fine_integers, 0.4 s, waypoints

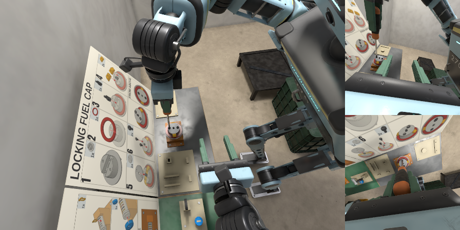R 571 -5 202, 0 0 -100, -10 -100 0, 29. L 459 117 171, -1 -97 -25, -100 1 1, 54. Base. Camera 558 311 649, 0 -53 -85, -99 11 -7
57093,-533,20240,-31338,1529,-43,2881,45938,11708,17078,13938,-13936,10665,5401,0,0,0

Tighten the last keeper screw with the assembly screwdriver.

57210,-229,20037,-29308,11115,-8,0,45982,11748,17073,13949,-13945,10659,5401,-7,4,0
